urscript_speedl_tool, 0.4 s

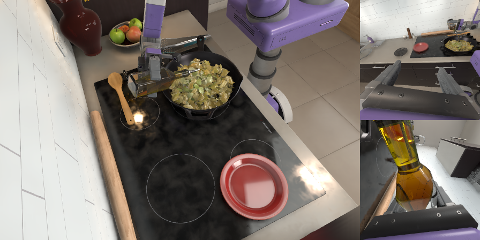R -112 490 449, 13 -6 -99, 29 -95 9, 61. L 649 348 532, -75 38 -53, -43 33 84, 94. Camera 670, -5 84 55, 100 7 0

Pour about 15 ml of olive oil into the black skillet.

speedl(in_tool([-0.011, -0.002, -0.019, -0.01, 0.00, -0.02]), a=5) # right
rq_move(116) # right
speedl(in_tool([0.000, 0.000, 0.000, 0.00, 0.00, 0.00]), a=5) # left
rq_move(0) # left
